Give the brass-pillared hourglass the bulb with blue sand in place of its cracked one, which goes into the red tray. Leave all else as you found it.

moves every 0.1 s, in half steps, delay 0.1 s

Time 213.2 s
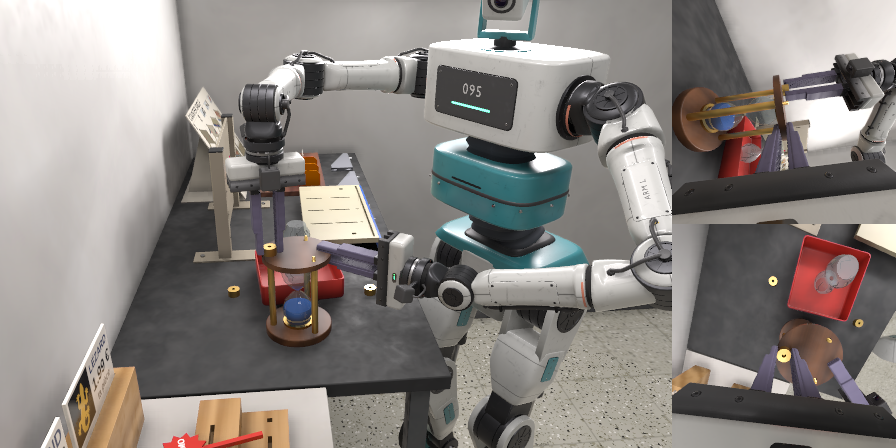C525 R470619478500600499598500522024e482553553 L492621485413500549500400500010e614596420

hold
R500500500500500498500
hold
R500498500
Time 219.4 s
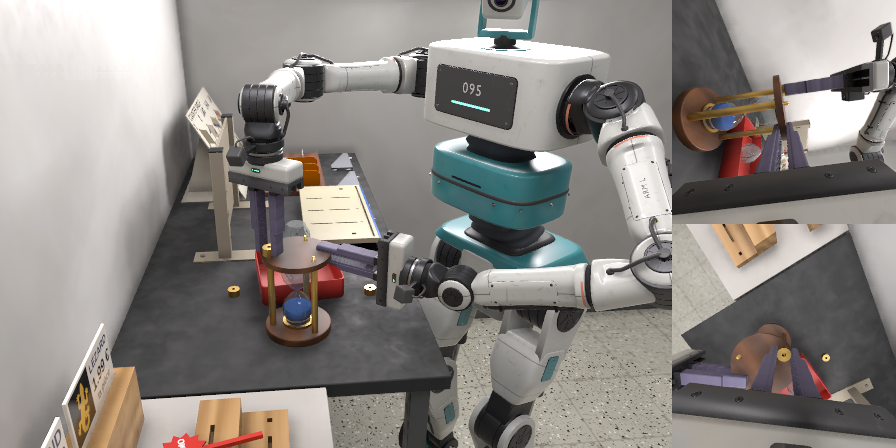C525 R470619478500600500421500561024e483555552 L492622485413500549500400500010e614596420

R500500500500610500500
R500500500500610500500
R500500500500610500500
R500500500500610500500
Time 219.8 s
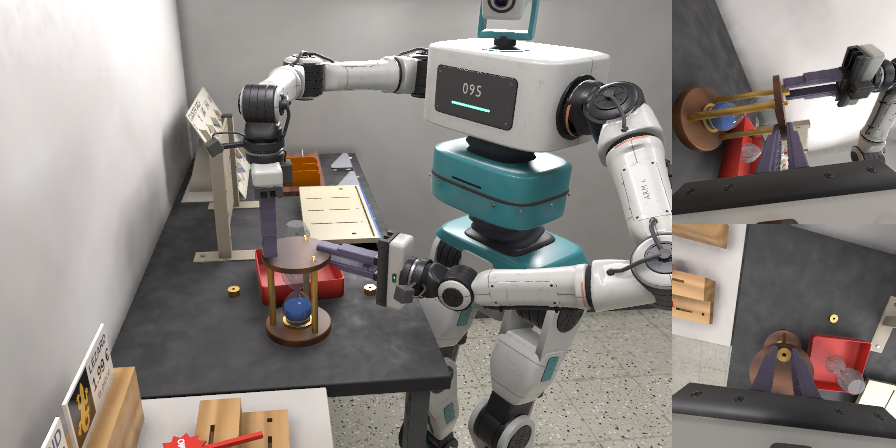C525 R470619478500600500492500600024e483554552 L492622485413500549500400500010e614596420

R500500500500610500500
R500500502500610500500
R500500502500610500500
R500500500500608500500
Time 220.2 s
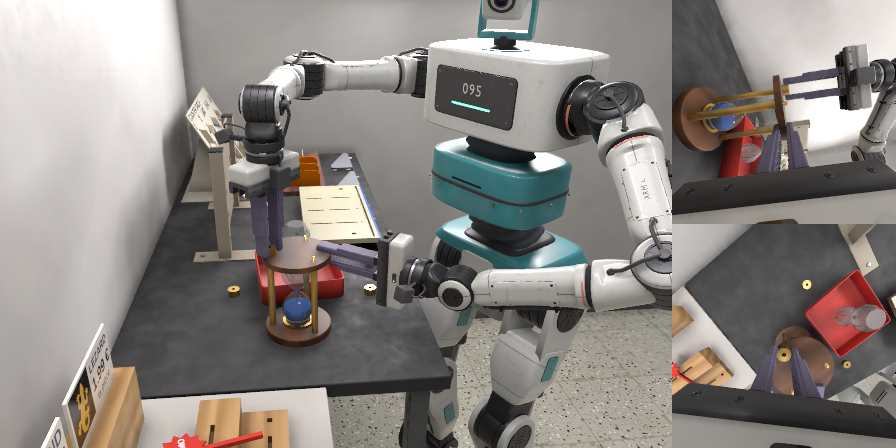C525 R470619478500600500568500573024e483553552 L492622485413500549500400500010e614596420

R500500500500600500511
R502500500500564500500
hold
hold
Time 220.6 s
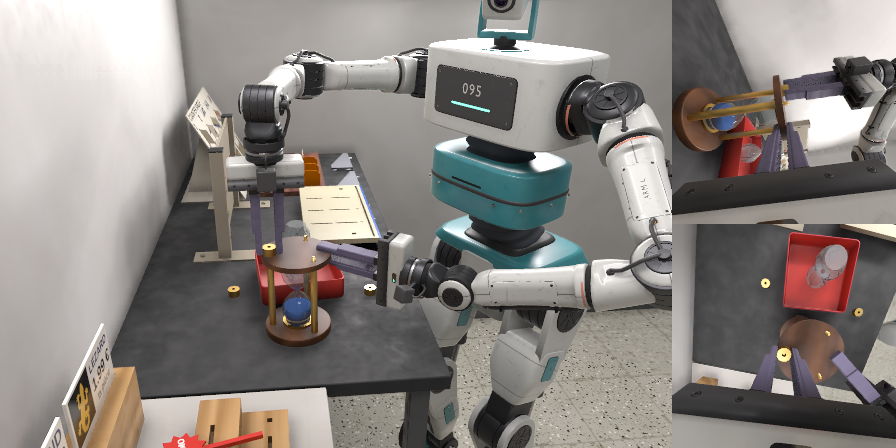C525 R470619478500600500599500514024e483553552 L492622485413500549500400500010e614596420

R500500500
hold
hold
hold
R500500500500454500500
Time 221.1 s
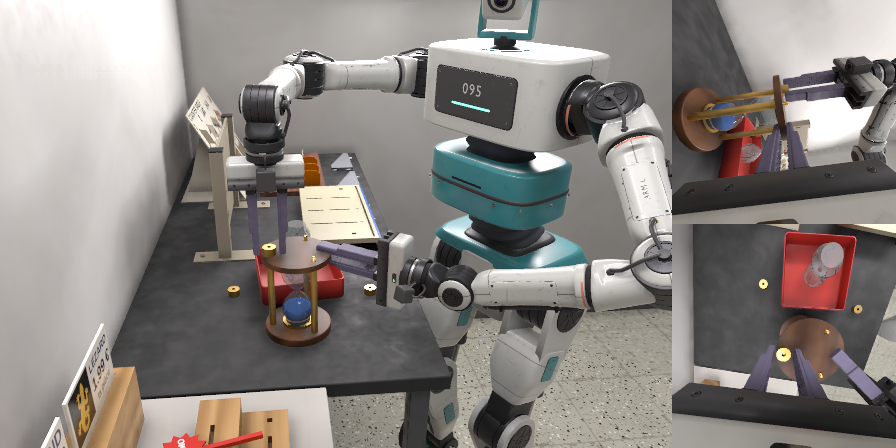C525 R470619478500600500599500513035e483553552 L492622485413500549500400500010e614596420

R500500500500408500500
R500500500500392500500
R500500500500390500500
R500500500500390500500
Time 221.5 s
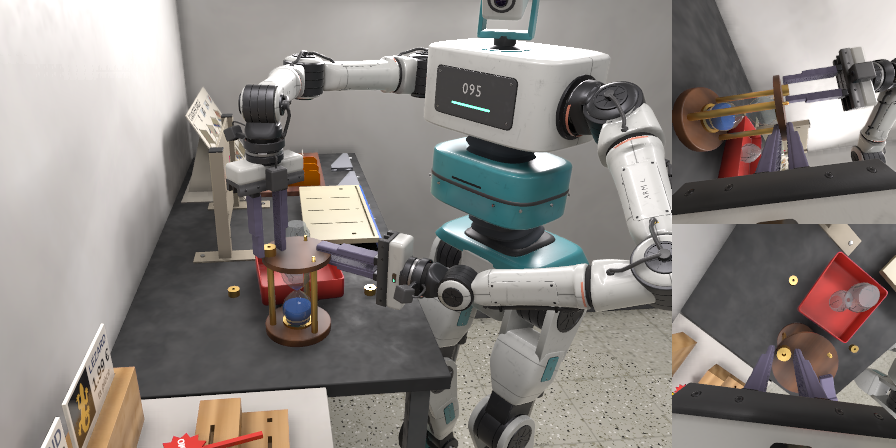C525 R470619478500600500571500570035e483553552 L492622485413500549500400500010e614596420

R498500500500390500500
R498500500500390500500
R500500500500390500500
R500500500500390500500
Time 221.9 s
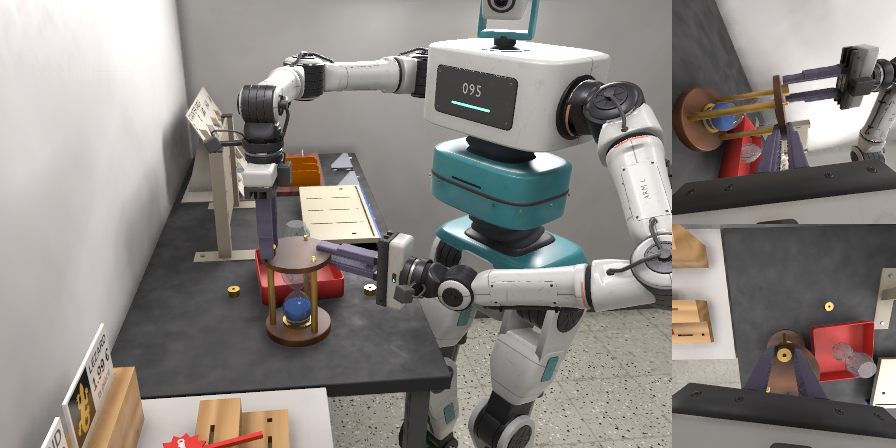C525 R470619478500600500496500600035e483554552 L492622485413500549500400500010e614596420

R500500500500390500500
R500500500500392500500
R500498500500390500500
R500498500500390500500
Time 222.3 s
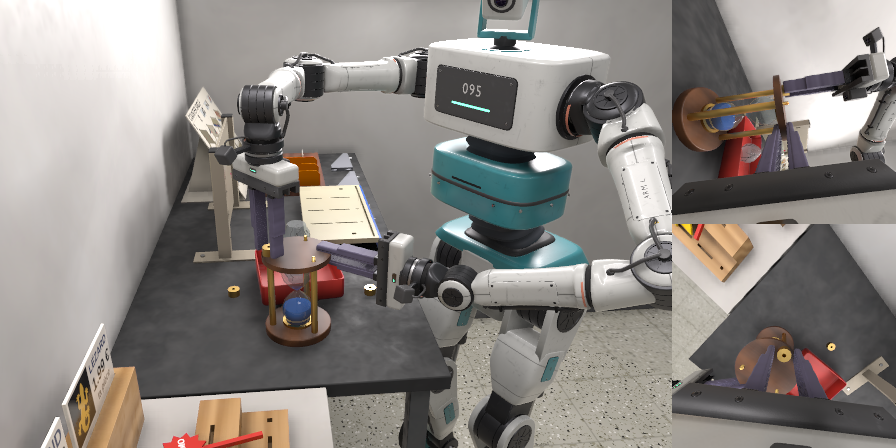C525 R470619478500600500423500564035e483554552 L492622485413500549500400500010e614596420

R500500500500390498500
R500500500500390498500
R500500500498390500500
R500500500498390500500
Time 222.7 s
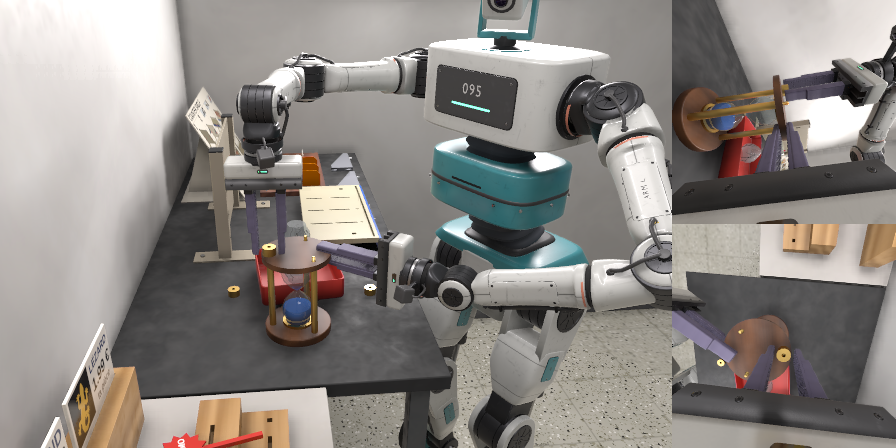C525 R470619478500600500401500486035e483555552 L492622485413500549500400500010e614596420

R500500502500390500500
R500500502500392500500
R500500500500392500500
R500500500500390500500
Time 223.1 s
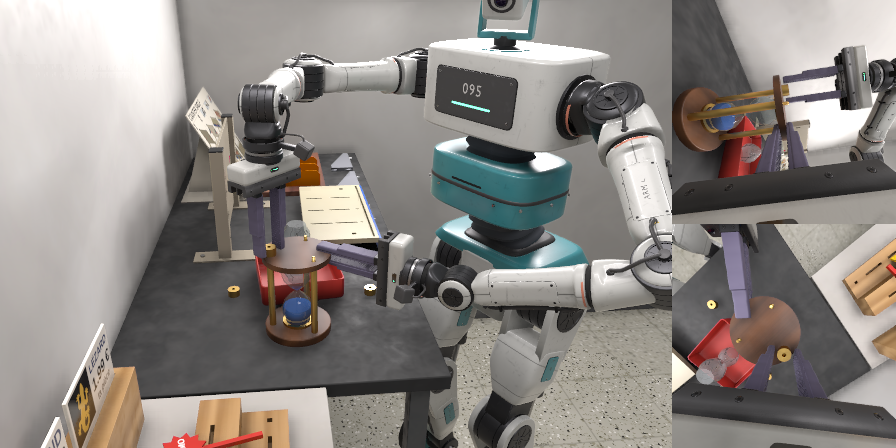C525 R470619478500600500443500418035e482555552 L492622485413500549500400500010e614596420

R500500500500390500500
R498500500500390500500
R498500500500390500500
R500500500500390500500
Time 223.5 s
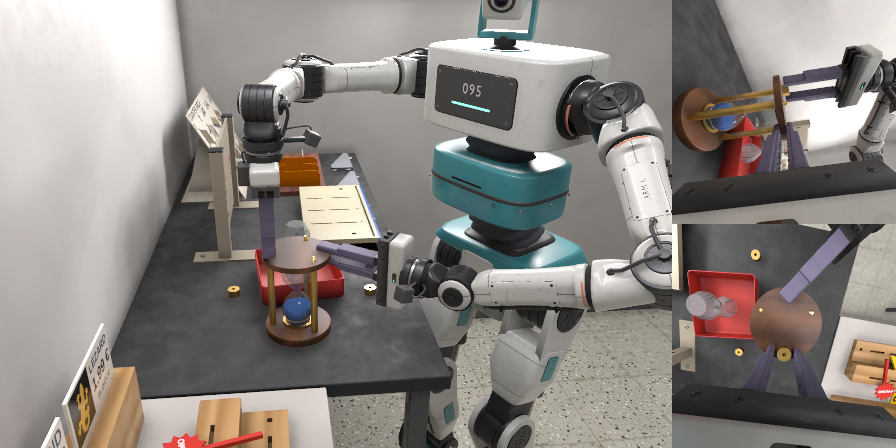C525 R469619478500600500523500403035e482555552 L492622485413500549500400500010e614596420

R500500500500390500500
R500500502500390500500
R500500502500400500500
R500500500500438500500
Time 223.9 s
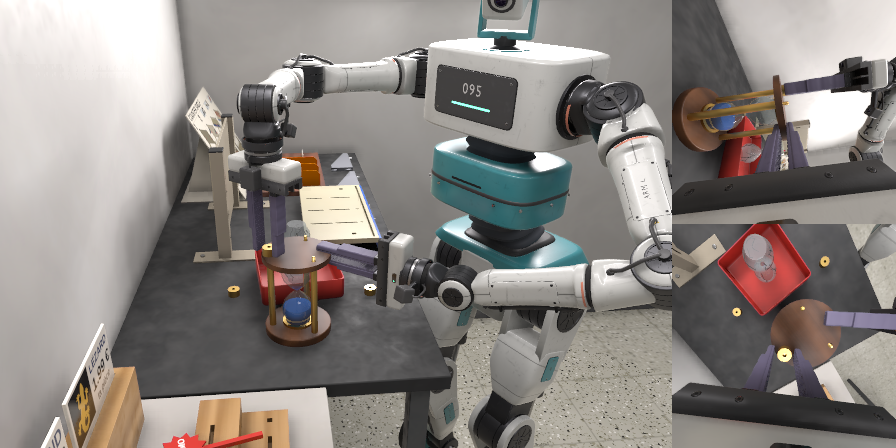C525 R469619478500600500587500451035e482555552 L492622485413500549500400500010e614596420

R500500500500478500500
hold
R500500500500500502465
hold
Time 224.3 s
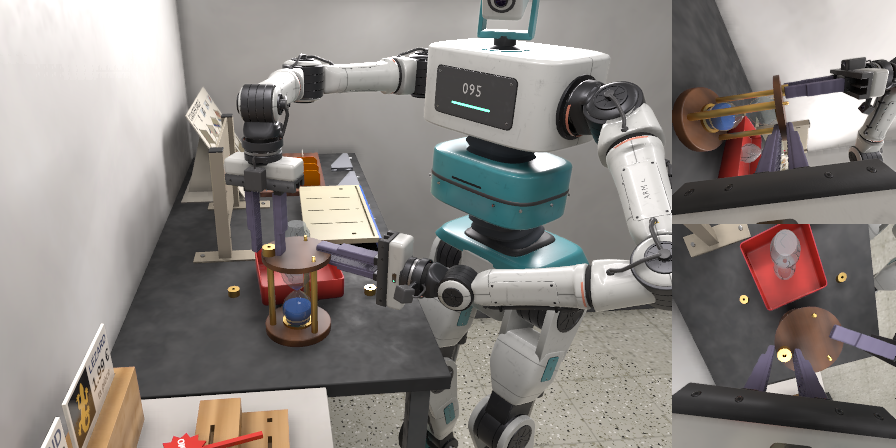C525 R469619478500600500595500468035e482555552 L492622485413500549500400500010e614596420

hold
hold
hold
hold
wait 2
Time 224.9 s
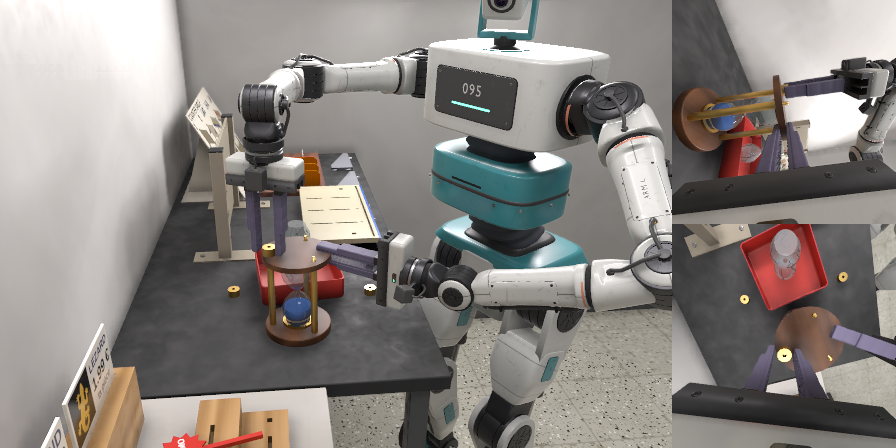C525 R469619478499600500595500468033e482555552 L492622485413500549500400500010e614596420

hold
hold
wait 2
R500500500500546498500
R500500500500594498500
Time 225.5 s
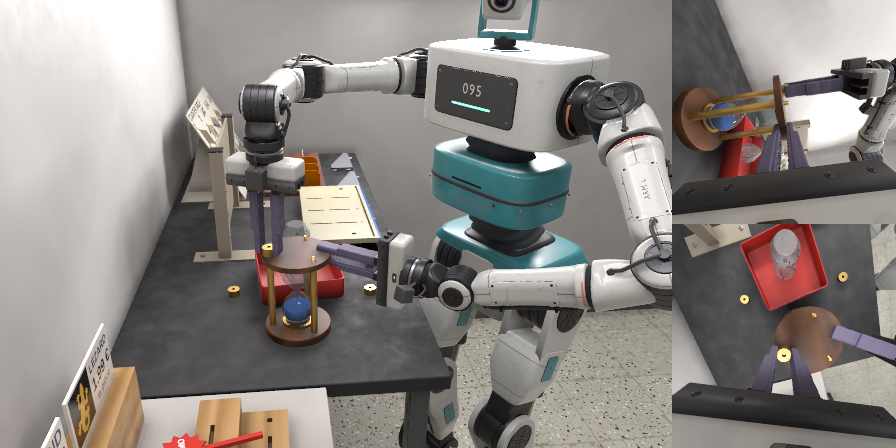C525 R470619478499600500595501468023e482555552 L492622485413500549500400500010e614596420

R500500500500610500500
R500500500500608500500
R498500500500608500500
R498500500500610500500
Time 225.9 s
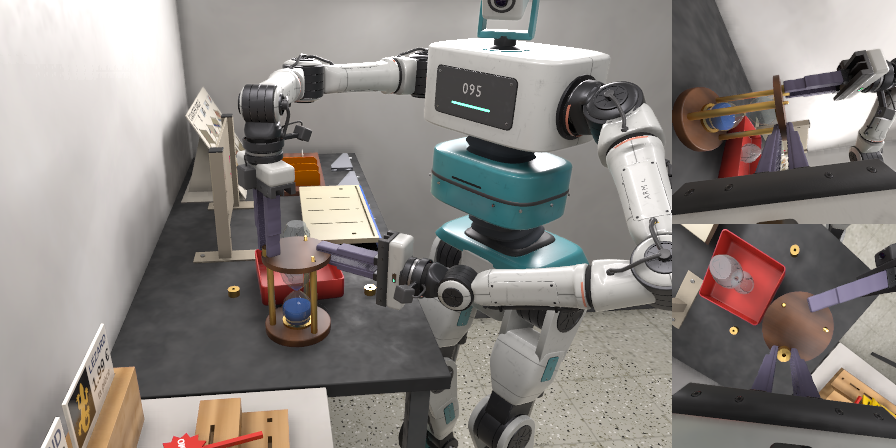C525 R470619478500600500547500412023e482555552 L492622485413500549500400500010e614596420

R498500500500610500500
R500500500500610500500
R500500502500610500500
R500500502500610500500
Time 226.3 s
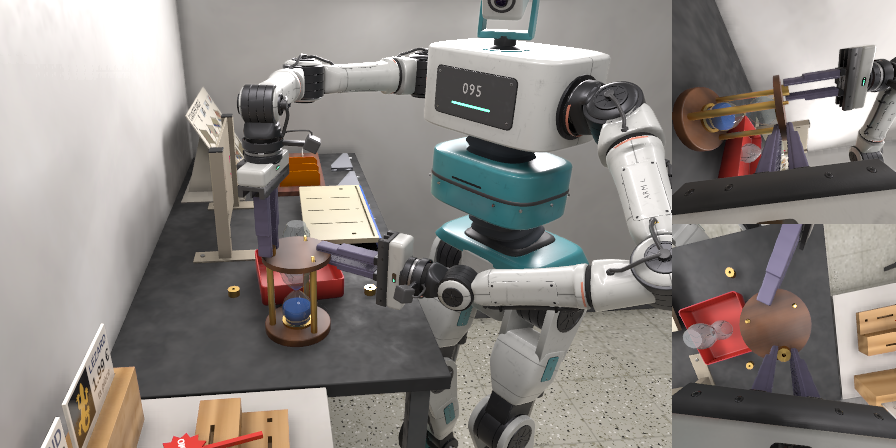C525 R469619478500600500466500406023e483555552 L492622485413500549500400500010e614596420

R500500500500610500500
R500500500500606500500
R500500500500580500500
R500500500500552500500
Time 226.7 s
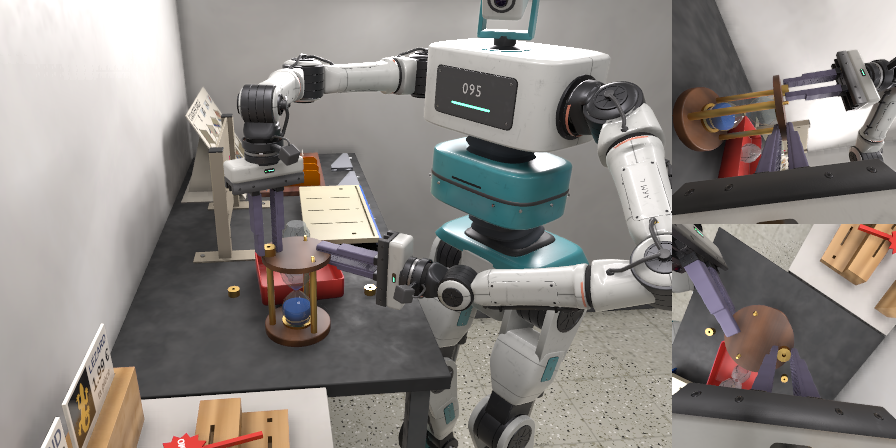C525 R469619478500600500408500461023e482555552 L492622485413500549500400500010e614596420

R500500500500538500500
R500500500500536500500
R500500500500536500500
R500500500500536500500
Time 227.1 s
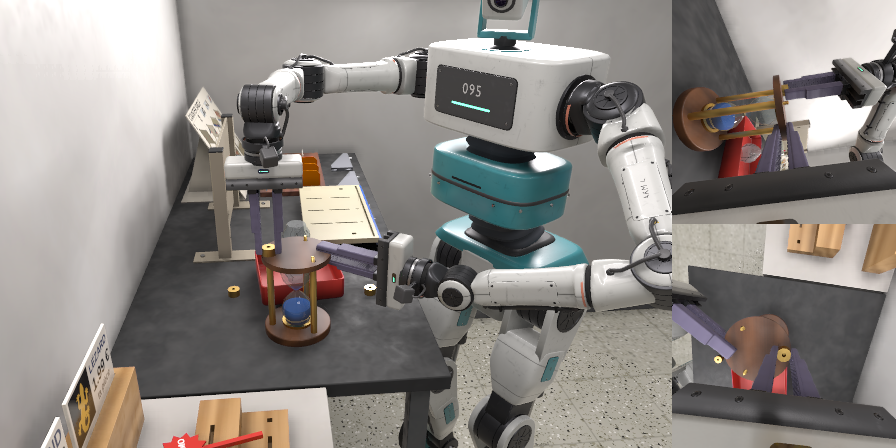C525 R469619478500600500400500495023e482555552 L492622485413500549500400500010e614596420

R500500500500536500500e500492500
R500500500500536500500
R500500500500536500500
R500500500500488500500
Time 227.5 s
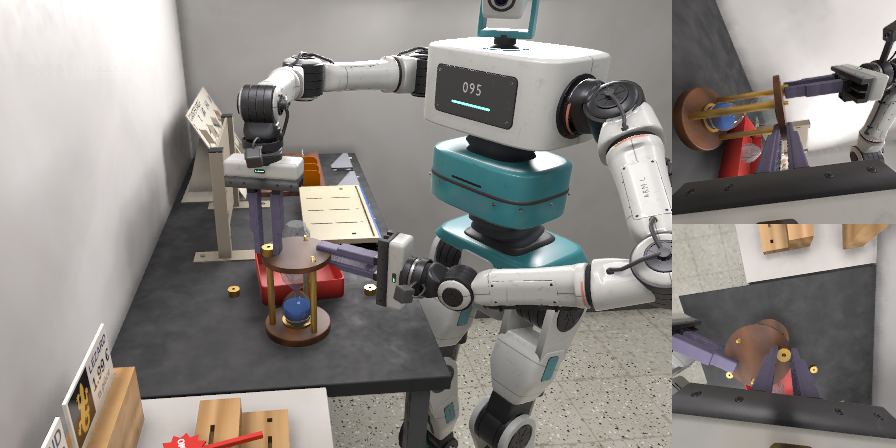C525 R469619478500600500403500522023e482554552 L492622485413500549500400500010e614596420

hold
hold
hold
hold
R500500500500546500500
